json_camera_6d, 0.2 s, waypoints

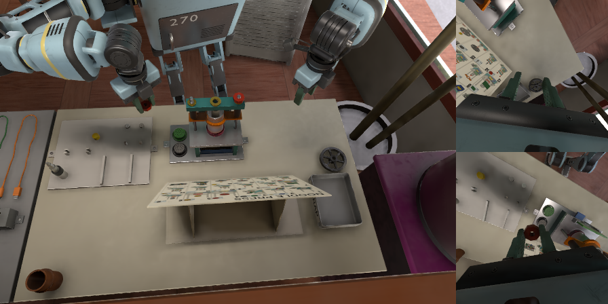R -231 -132 778, -4 44 90, 74 -60 32, 29. L 212 -158 770, -4 44 90, 73 -60 32, 44. Base. Camera 866, 4 -44 -90
{"right": {"position": [-0.231, -0.132, 0.778], "rotation": [-0.677, -0.673, 0.299, 0.735, -0.596, 0.324], "gripper": 0.029}, "left": {"position": [0.212, -0.158, 0.770], "rotation": [-0.683, -0.667, 0.298, 0.730, -0.601, 0.325], "gripper": 0.044}, "base": [0.000, 0.000, 0.000]}

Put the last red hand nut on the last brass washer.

{"right": {"position": [-0.211, -0.140, 0.763], "rotation": [-0.431, -0.818, 0.381, 0.901, -0.372, 0.221], "gripper": 0.000}, "left": {"position": [0.212, -0.158, 0.770], "rotation": [-0.679, -0.669, 0.301, 0.733, -0.599, 0.324], "gripper": 0.044}, "base": [0.000, 0.000, 0.000]}
